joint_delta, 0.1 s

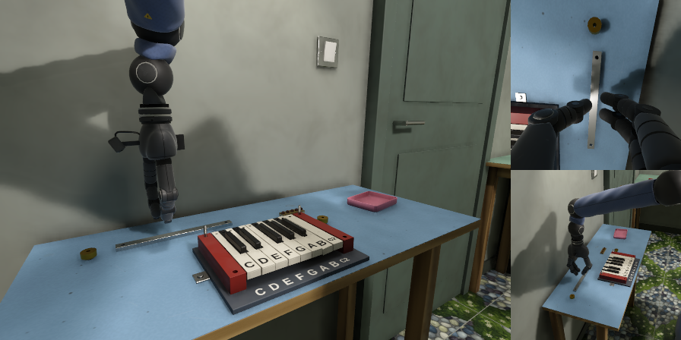R joints 103 12 110 90 67 13 -112, 614 -789 863, -1 0 -100, 18 -98 -1, 12, tips 0 -18 176, 15 17 178, -15 17 178. Torso joints 666. Base. Camera 608 -241 1047, -33 -92 -20, -94 34 -1

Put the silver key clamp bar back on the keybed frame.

R494501504499497492502501t500500501i500500500m500500500 B500500500
